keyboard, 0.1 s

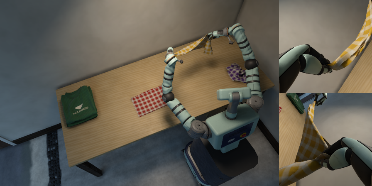R 453 1168 1152, -28 88 37, -93 -34 10, 3, tips 12 36 104, 18 48 107, 4 56 105. L 127 1168 1019, 0 91 42, 0 42 -91, 0, tips 11 -35 105, 19 -40 105, 4 -39 106. Base. Camera 2394, -8 86 50, 100 9 0

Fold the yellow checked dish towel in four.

R> middle 0 3 0
